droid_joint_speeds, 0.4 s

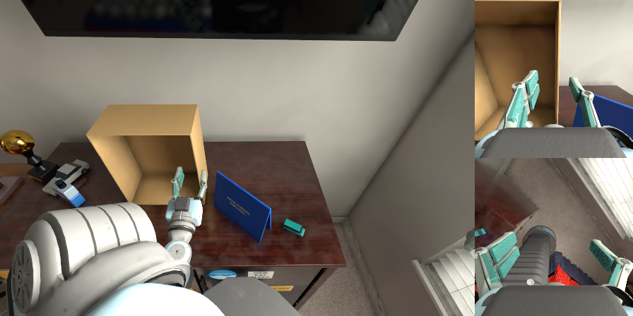R joints 70 0 45 0 -115 0, 553 -212 266, 0 0 -100, 0 -100 0, 120. L joints -39 23 121 -82 -57 104, 283 448 213, 72 70 4, 70 -72 0, 56. Torso joints 488. Camera 78 58 711, 50 49 -71, 70 -71 0

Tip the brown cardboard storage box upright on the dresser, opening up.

[0.02, -0.01, -0.05, 0.00, 0.02, 0.00, 0.00, 0.15, 0.06, -0.09, 0.12, -0.01, -0.05, 0.56, 0.000]
